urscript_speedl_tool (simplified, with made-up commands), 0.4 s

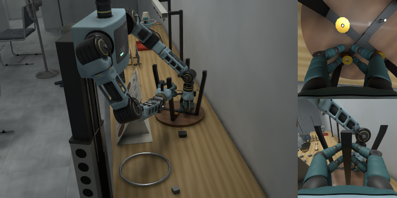R 69 775 1640, 36 0 93, 93 0 -36, 12, tips 18 -14 130, 19 14 129, -19 14 129, -19 -14 130. L 166 983 1744, -9 100 -2, -22 0 98, 11, tips 18 15 128, 19 -12 127, -19 -19 130, -19 19 130. Base. Camera 1025, -2 46 89, 100 5 0

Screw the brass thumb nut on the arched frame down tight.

right: speedl(in_tool([0.000, 0.000, 0.000, 0.00, 0.00, 0.00]), a=5)
right: rq_move(255)
right: set_thumb([0.000, 0.000, -0.002])
right: set_index([0.000, 0.000, 0.003])
right: set_middle([0.000, 0.000, 0.003])
right: set_ring([0.000, 0.000, -0.003])
left: speedl(in_tool([0.000, 0.000, 0.000, 0.00, 0.00, -0.01]), a=5)
left: rq_move(229)
left: set_thumb([0.000, -0.023, 0.002])
left: set_index([0.000, 0.025, 0.001])
left: set_middle([0.000, 0.000, 0.000])
left: set_ring([0.000, -0.003, -0.001])
set_base([0.000, 0.000, 0.000])
